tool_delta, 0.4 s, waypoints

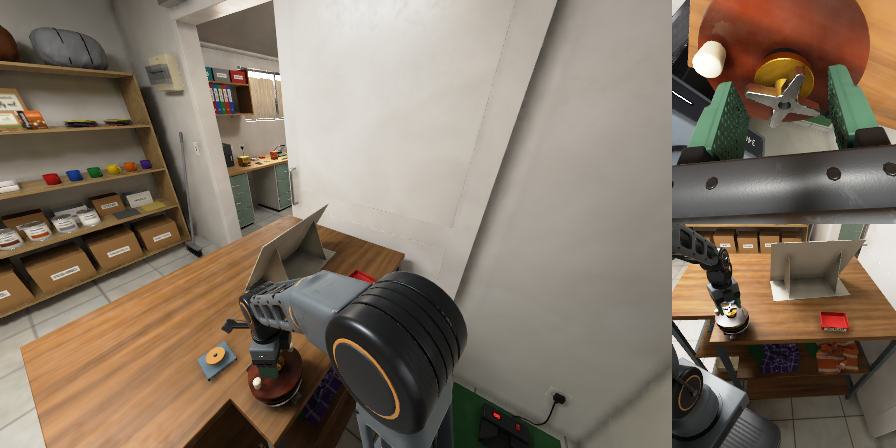R -151 551 336, 0 100 1, 1 -1 100, 61. Base. Camera 1511, 0 46 89, 100 -1 0

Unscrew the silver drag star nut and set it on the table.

R500500500499500612500 B500500500
